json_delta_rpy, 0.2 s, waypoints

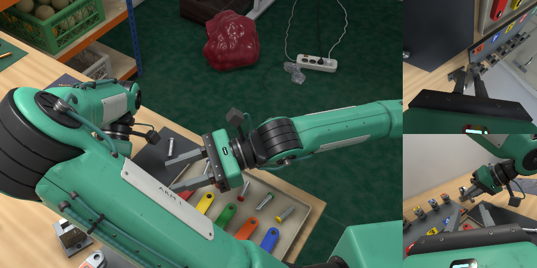R 358 383 94, -11 96 -24, 99 12 0, 45. L 338 523 57, -82 21 -54, -57 -42 71, 22. Camera -81 383 740, 64 -7 -77, -12 -99 0

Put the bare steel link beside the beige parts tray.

{"right": {"position": {"x": 8.0, "y": -42.2, "z": 17.7}, "rotation": {"roll": -3.1, "pitch": -0.6, "yaw": -0.5}, "grip": 0.44}, "left": {"position": {"x": 12.6, "y": -14.9, "z": 0.8}, "rotation": {"roll": 3.6, "pitch": -6.5, "yaw": 2.3}, "grip": 0.00}}
